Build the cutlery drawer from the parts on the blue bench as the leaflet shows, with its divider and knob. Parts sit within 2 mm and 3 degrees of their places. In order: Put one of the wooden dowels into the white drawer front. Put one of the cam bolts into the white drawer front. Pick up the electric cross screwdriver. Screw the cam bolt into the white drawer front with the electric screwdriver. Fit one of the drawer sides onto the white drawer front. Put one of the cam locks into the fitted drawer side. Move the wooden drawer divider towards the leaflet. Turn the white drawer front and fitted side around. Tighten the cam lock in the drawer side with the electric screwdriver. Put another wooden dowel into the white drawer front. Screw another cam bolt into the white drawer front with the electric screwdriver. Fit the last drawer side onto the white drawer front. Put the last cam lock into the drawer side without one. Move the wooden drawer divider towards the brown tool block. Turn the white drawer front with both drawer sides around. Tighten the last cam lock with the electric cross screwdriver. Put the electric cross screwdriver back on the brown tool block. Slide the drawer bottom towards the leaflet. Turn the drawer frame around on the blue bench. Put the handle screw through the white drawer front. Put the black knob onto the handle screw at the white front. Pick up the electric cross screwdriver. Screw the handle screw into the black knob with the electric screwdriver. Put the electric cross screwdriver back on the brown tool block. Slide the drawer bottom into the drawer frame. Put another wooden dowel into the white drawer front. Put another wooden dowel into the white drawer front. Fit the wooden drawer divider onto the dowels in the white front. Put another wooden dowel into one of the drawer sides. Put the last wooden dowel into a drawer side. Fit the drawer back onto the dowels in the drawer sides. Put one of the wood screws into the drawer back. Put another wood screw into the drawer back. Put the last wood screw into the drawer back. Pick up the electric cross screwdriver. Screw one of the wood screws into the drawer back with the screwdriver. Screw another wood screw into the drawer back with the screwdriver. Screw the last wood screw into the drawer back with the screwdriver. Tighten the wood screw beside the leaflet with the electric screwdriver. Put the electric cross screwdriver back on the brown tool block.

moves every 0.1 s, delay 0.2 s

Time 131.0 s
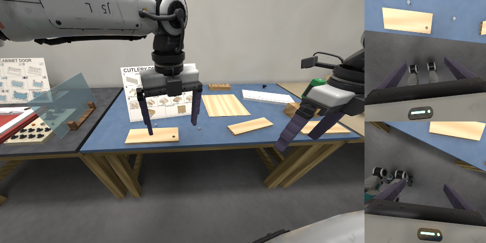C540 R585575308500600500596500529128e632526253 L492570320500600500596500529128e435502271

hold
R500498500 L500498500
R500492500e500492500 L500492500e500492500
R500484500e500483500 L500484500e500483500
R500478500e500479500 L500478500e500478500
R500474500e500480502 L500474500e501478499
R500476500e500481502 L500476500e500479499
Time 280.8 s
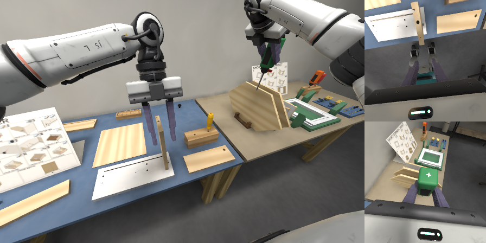C540 R596537392563570532545500411041e586517308 L486574310509595471596500530044e426522278

R481510464497500511500e522500490 L497531506517500505500
R476514457495501513500e524493484 L498533507518500506500
R474516453494501515500e524491482 L498533507518500506500
R474516453494501516500e523491481 L497532507518500506500
R474515453494501516500e522492480 L497532507518500506500
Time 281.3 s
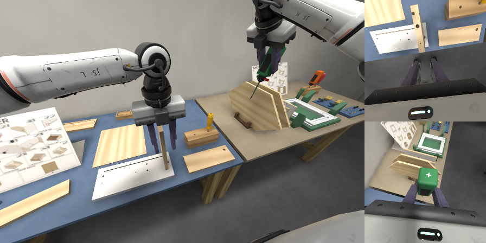C540 R585544373547584528545505411041e598516301 L485591314499600501596500530044e419523277

R473515453494501515500e520493480 L497532507519500505500
R472518454493501515500e519495480 L498532507519500505500
R471522458493501516500e518498482 L498531507518500506500
R470530467492502517500e516507488 L498530507518500506500
R470537476492502517500e514516494 L498530506518500506500
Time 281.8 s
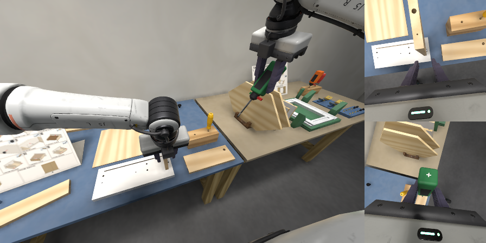C540 R570554349522596519541508409041e610514290 L483608318489593535595500530044e421525278

R471543487492501516500e511520498 L498527506516500505500
R472545495493501516500e508519500 L498522505514500504500
R472546499494501516500e506521502 L499513503509500502500
R472546500494501515500
R473546500494501515500
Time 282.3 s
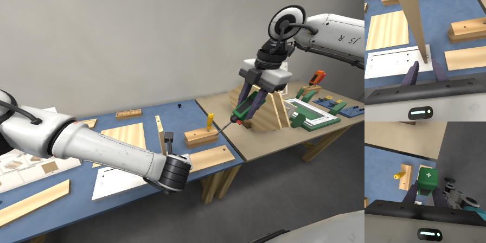C540 R554578342492600506537508407041e615523289 L483621321482579559595500530044e429531281

R473545500494501515500
R474544500494501515500
R474544501494501515500
R474545501493501514500
R474544501493501514500
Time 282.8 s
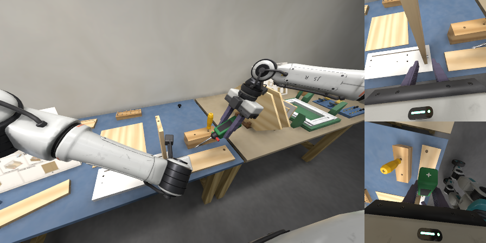C540 R540603342466594494533506406041e614534292 L482621321482579559595500530044e429531281

R473544501494501514500e490517511
R474544501494502514500
R475543501493502514500
R476541501494501514500
R480534501495501511500
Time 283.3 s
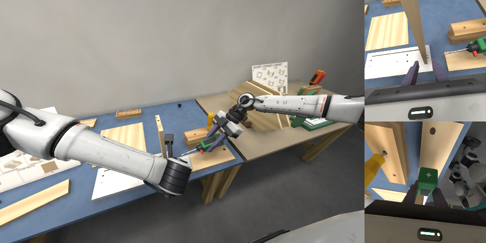C540 R526627343442580483531501405041e608545299 L482621321482579559595500530044e429530281

R486525501497501508500
R492513501499501504500
hold
R500499500500500500500
hold
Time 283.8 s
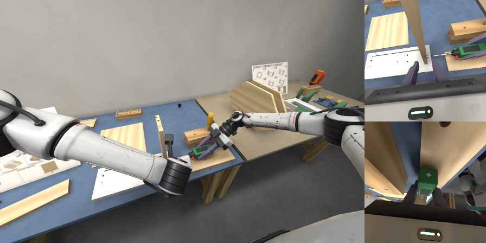C540 R519638343433571480529500404041e602555302 L482621321482579559595500530044e429530281

hold
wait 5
R500499501
hold
hold
hold
